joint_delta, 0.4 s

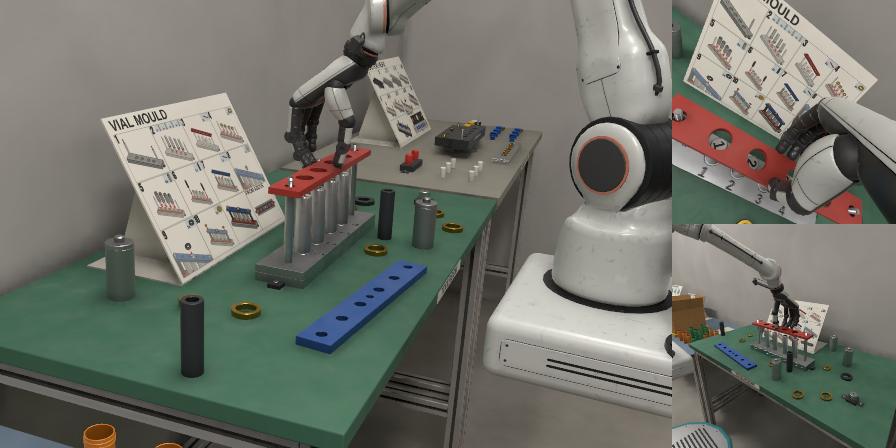R joints 29 16 103 12 45 -58, 599 -224 182, -16 1 -99, 99 2 -16, 39, tips 20 39 176, 31 99 178, 6 101 176, -17 115 173, -39 119 155. Torso joints 507. Base. Camera 31 1015 480, 38 -88 -30, -91 -41 5

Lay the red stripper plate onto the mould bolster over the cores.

R500537529561428469485t505531490i499482495m500492498r500501500l500500500
